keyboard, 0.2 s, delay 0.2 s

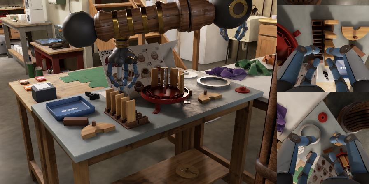R 524 278 1616, 0 100 0, -78 0 -63, 70, tips 0 -45 179, 44 0 179, 0 44 179, -44 0 179. L -76 436 1269, 0 100 1, -18 1 -98, 37, tips 0 28 179, 29 0 179, -1 -28 179, -29 0 179. Camera 605, 0 35 94, 100 1 0

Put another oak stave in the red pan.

L> a2 f2 s2
